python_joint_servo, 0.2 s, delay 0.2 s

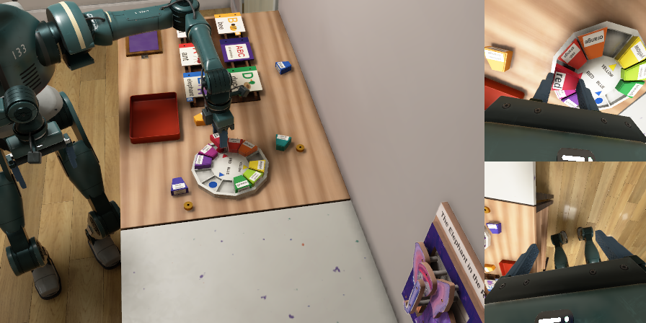R joints 104 14 -85 93 -76 98 -100, 417 3 227, 0 0 -100, 0 -100 0, 110. L joints 60 85 -66 101 -93 86 -84, 383 479 65, -2 0 -100, 99 -16 -2, 44. Torso joints 319. Base. Camera 1372 -56 1173, -58 36 -73, 53 85 0
right.servo_j([1.809, 0.249, -1.475, 1.618, -1.331, 1.711, -1.744])
right.gripper.move(0.110)
left.servo_j([1.049, 1.486, -1.146, 1.756, -1.630, 1.502, -1.463])
left.gripper.move(0.044)
torso.move(0.319)
base.move(0.000, 0.000, 0.000)

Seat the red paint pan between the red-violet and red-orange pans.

left.servo_j([1.036, 1.494, -1.153, 1.765, -1.635, 1.473, -1.458])
left.gripper.move(0.041)
